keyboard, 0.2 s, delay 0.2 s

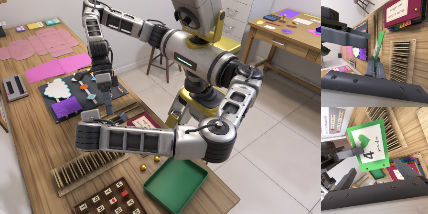R -175 506 529, 18 77 -62, -21 64 74, 110. L -208 515 467, -21 64 74, 18 76 -62, 4. Base. Camera 697, 0 68 73, 100 0 0

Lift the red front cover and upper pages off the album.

R> d2 f10 s9 l1 L> x4
